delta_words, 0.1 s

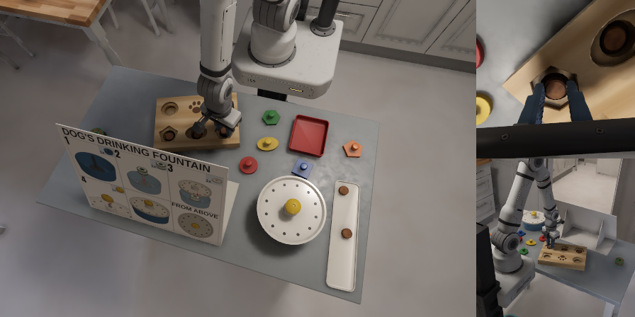R -77 716 380, 0 100 1, -84 0 54, 27. Base. Camera 761, -4 93 36, 100 5 0

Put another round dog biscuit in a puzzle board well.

R down 4 tipaway 0 close 1
